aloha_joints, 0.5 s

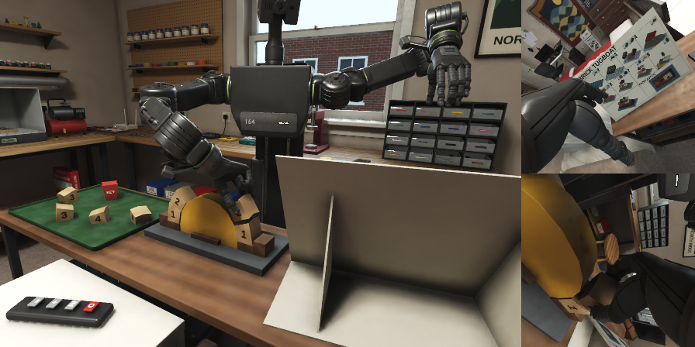R joints 82 12 -94 56 135 -81 -140, 526 41 116, 13 51 -85, -97 25 0, 40, tips 13 12 104, 20 65 106, 6 65 105, -9 35 48, -18 35 44. L joints 47 118 -30 121 106 -62 17, 376 428 342, 0 0 -100, -100 0 0, 81, tips 13 10 103, 18 -89 104, 3 -89 105, -11 -90 102, -24 -88 86. Torso joints 704. Base. Camera 1098 223 353, -93 -23 -27, -25 97 2
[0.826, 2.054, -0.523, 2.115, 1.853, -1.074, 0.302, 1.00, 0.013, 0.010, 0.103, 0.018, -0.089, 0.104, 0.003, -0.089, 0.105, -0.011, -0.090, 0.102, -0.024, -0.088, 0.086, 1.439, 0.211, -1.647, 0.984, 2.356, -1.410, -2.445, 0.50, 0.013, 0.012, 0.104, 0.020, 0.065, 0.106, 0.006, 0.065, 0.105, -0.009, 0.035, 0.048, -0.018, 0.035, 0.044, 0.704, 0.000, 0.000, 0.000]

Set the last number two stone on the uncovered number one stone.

[0.825, 2.053, -0.522, 2.114, 1.853, -1.075, 0.301, 1.00, 0.013, 0.010, 0.103, 0.018, -0.089, 0.104, 0.003, -0.089, 0.105, -0.011, -0.090, 0.102, -0.024, -0.088, 0.086, 1.433, 0.204, -1.684, 0.961, 2.384, -1.407, -2.497, 0.32, 0.013, 0.020, 0.103, 0.020, 0.061, 0.105, 0.005, 0.060, 0.104, -0.009, 0.036, 0.048, -0.018, 0.034, 0.044, 0.704, 0.000, 0.000, 0.000]
